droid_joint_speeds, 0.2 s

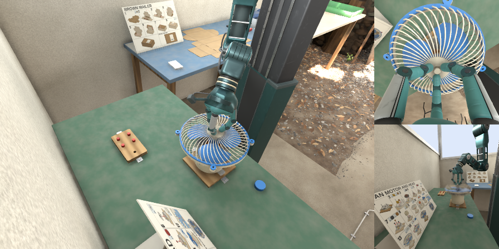R joints -57 -19 137 -12 -80 -163, 227 184 990, 0 0 -100, -79 -62 0, 19, tips 0 -17 152, 16 9 152, -16 9 152. Torso joints 828. Base. Camera 531 593 1479, -31 -65 -69, -92 39 5

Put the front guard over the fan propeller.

[0.00, 0.00, 0.00, 0.00, 0.00, 0.00, 0.78, 0.000, -0.012, 0.004, 0.015, 0.006, 0.004, -0.008, 0.002, 0.000, 0.000, 0.000, 0.000, 0.00]
